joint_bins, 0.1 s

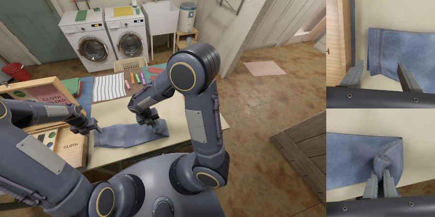R joints -42 42 -10 112 -28 50 56, 363 -52 932, 0 -25 -97, 1 -97 25, 9. L joints -5 30 -22 112 -14 36 -3, 413 297 907, 0 0 -100, 1 -100 0, 62. Torso joints 554. Base. Head -16 56. Camera 41 -19 1556, 54 -16 -83, -28 -96 0

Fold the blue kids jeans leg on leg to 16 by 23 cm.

123 137 128 122 128 131 134 11 128 128 128 128 128 128 128 144 128 128 128 128 128 128
